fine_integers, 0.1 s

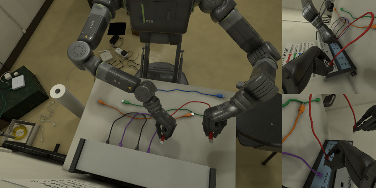R 593 91 890, 66 -8 -75, 11 99 0, 3, tips 15 34 124, 16 58 126, 7 45 62, -10 42 56, -22 42 51. L 579 258 992, 70 -1 -72, 1 100 -1, 3, tips 15 -33 124, 16 -58 125, 7 -45 63, -10 -43 56, -22 -41 51. Camera 756 89 1653, -41 -15 -90, -17 98 -9
59310,9050,88983,1342,24086,-551,293,1519,3369,12414,1579,5779,12559,667,4545,6250,-1002,4225,5599,-2180,4175,5060,57877,25792,99233,73,23714,-132,308,1512,-3344,12431,1584,-5760,12529,677,-4545,6281,-1001,-4325,5554,-2177,-4148,5084

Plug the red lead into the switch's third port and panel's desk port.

61720,11854,87188,827,23650,-295,33,1703,4806,11927,1809,4343,12046,664,4542,6233,-1014,4245,5587,-2140,4177,5047,59664,26091,97894,441,23507,-218,0,1613,-4790,11937,1791,-4360,12020,674,-4543,6265,-1014,-4355,5527,-2114,-4075,5103
